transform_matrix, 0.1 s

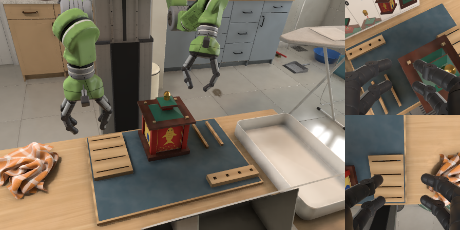R 540 -221 214, 0 0 -100, 0 -100 0, 54, tips 18 -35 147, 18 35 147, -18 35 147, -18 -35 147. L 495 119 266, 41 -24 -88, -49 -87 1, 30, tips 18 23 146, 18 -23 146, -18 -24 147, -18 23 147. Base. Camera 1150 -233 679, -75 31 -59, 33 94 8
right matrix: 1.000 -0.002 -0.002 0.540 -0.002 -1.000 -0.001 -0.221 -0.002 0.001 -1.000 0.214; gripper: 0.054; thumb: 0.018 -0.035 0.147; index: 0.018 0.035 0.147; middle: -0.018 0.035 0.147; ring: -0.018 -0.035 0.147
left matrix: 0.767 -0.489 0.415 0.495 -0.426 -0.872 -0.241 0.119 0.480 0.008 -0.877 0.266; gripper: 0.030; thumb: 0.018 0.023 0.146; index: 0.018 -0.023 0.146; middle: -0.018 -0.024 0.147; ring: -0.018 0.023 0.147
base: 0.000 0.000 0.000

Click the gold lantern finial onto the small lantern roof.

right matrix: 1.000 -0.002 -0.003 0.540 -0.002 -1.000 -0.002 -0.221 -0.003 0.002 -1.000 0.213; thumb: 0.018 -0.036 0.147; ring: -0.018 -0.036 0.147
left matrix: 0.829 -0.481 0.285 0.508 -0.454 -0.877 -0.160 0.163 0.327 0.003 -0.945 0.254
